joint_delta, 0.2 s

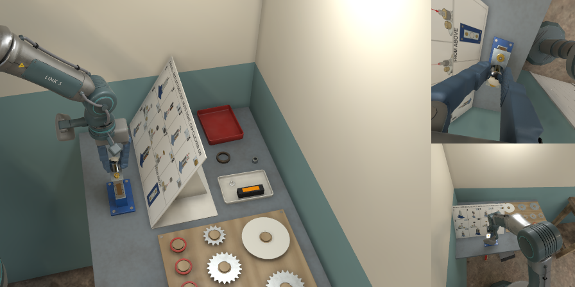R joints -39 26 112 0 41 -73, 414 314 152, 0 0 -100, -92 -38 0, 26. Torso joints 244. Base. Camera 766 -479 1145, -6 68 -73, 99 13 4

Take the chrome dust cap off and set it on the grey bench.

R500499500500500500488
